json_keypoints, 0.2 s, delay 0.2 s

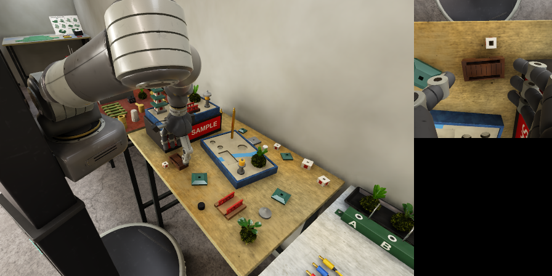R 326 -136 65, -2 7 -100, 42 91 5, 92, tips 0 -59 176, 30 56 178, 0 56 178, -30 57 178. Base. Camera -175 -585 581, 70 44 -56, 54 -84 0
{"arm": {"points": [328.6, -144.2, 184.5, 302.9, -186.9, 61.8, 349.6, -85.4, 67.8], "thumb": [0.0, -58.8, 176.2], "index": [30.3, 56.3, 178.4], "middle": [0.0, 56.4, 178.4], "ring": [-30.3, 56.8, 177.8]}, "base": [0.0, 0.0, 0.000]}

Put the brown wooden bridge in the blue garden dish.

{"arm": {"points": [326.7, -139.3, 167.3, 300.8, -181.1, 44.3, 347.8, -79.4, 51.1], "index": [30.3, 56.7, 178.4], "middle": [0.0, 56.8, 178.4], "ring": [-30.3, 57.5, 178.6]}}
